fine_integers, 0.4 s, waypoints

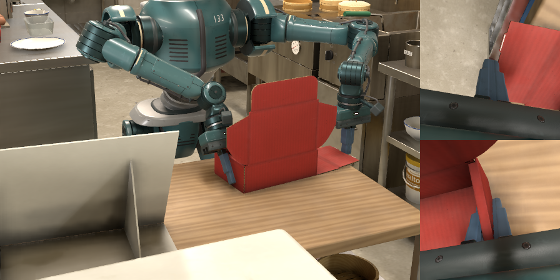R 558 -71 22, 56 7 -83, 12 -99 -1, 10. L 482 284 17, 0 0 -100, 15 -99 0, 0. Base. Camera 1890 -653 680, -87 34 -36, 36 93 0
55814,-7139,2214,-29581,-1823,-9063,977,48242,28430,1683,31317,2312,-3,0,0,0,0

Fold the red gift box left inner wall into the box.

56073,-7258,1118,-29579,-1730,-9214,777,48561,27363,4684,29083,2177,209,240,1,-17,-3
